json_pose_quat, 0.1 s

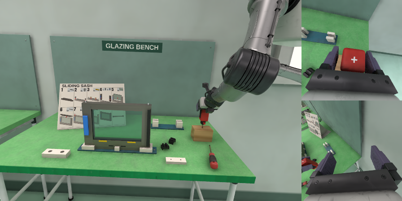R 329 -116 366, 85 40 -34, 42 -91 0, 94. L 273 217 190, 70 -42 -57, -51 -86 0, 66. Base. Camera -320 907 455, 84 -48 -26, -49 -87 4
{"right": {"position": [0.329, -0.116, 0.366], "rotation": [0.124, -0.799, -0.177, -0.561], "gripper": 0.094}, "left": {"position": [0.273, 0.217, 0.190], "rotation": [0.123, 0.855, -0.235, 0.445], "gripper": 0.066}, "base": [0.000, 0.000, 0.000]}

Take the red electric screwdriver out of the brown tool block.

{"left": {"gripper": 0.026}}
